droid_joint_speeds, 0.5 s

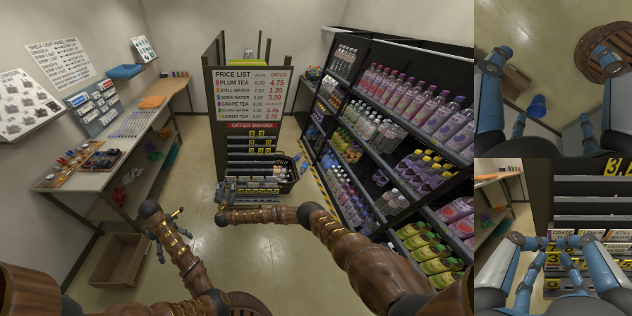R joints 15 49 -112 80 -27 -76 -115, 759 71 120, 95 -1 -31, -22 -71 -67, 35, tips 0 -24 176, 22 0 174, 4 30 178, -28 -4 177. L joints 101 -25 -65 121 -24 -108 44, 445 355 98, 0 0 -100, 0 -100 0, 195, tips 0 110 179, 110 0 179, 0 -110 179, -110 0 179. Torso joints 543. Base. Head 0 43. Camera 119 1 973, 73 0 -68, 0 -100 0

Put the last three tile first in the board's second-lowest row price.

[0.23, 0.20, 0.01, 0.44, 0.11, -0.12, -0.22, 0.92, 0.000, 0.003, -0.002, -0.004, 0.000, -0.002, 0.001, -0.004, -0.003, 0.005, -0.001, -0.004, 0.00, 0.00, 0.00, 0.00, 0.00, 0.00, 0.00, 0.00, 0.000, 0.000, 0.000, 0.000, 0.000, 0.000, 0.000, 0.000, 0.000, 0.000, 0.000, 0.000, 0.000, 0.000, 0.000, 0.000, 0.00, 0.00]
